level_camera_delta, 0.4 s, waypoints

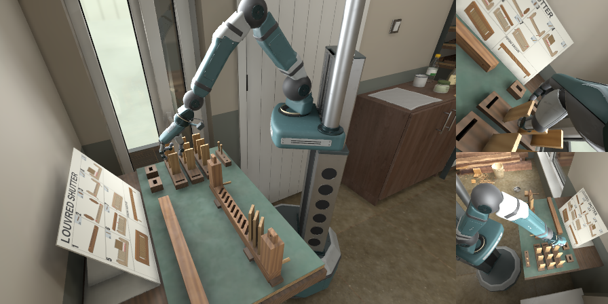R -249 513 811, -4 99 10, -90 0 -43, 28, tips 15 17 124, 15 77 125, 6 43 74. Base. Camera 649, -3 53 85, 100 5 0

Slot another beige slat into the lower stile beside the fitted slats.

R500501500500500500490t500511500i500489500m500500500 B500500500
